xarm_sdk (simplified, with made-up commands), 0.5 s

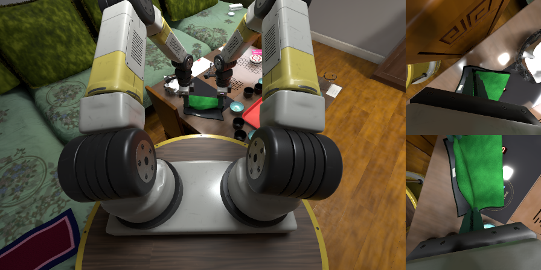R 640 -104 677, 0 1 -100, 100 -9 0, 4. L 657 77 670, 0 0 -100, 100 -9 0, 5. Camera -62 -1 1391, 58 -1 -82, -1 -100 0
right.set_servo_cartesian([640.4, -104.5, 677.2, -179.8, -0.3, 84.7])
right.set_gripper_position(34)
left.set_servo_cartesian([657.3, 77.3, 669.8, -180.0, 0.0, 84.6])
left.set_gripper_position(41)

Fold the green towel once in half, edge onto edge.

right.set_servo_cartesian([629.5, -102.8, 667.7, -179.8, -0.3, 84.7])
right.set_gripper_position(38)
left.set_servo_cartesian([646.0, 79.5, 660.2, -180.0, 0.0, 84.6])
left.set_gripper_position(44)
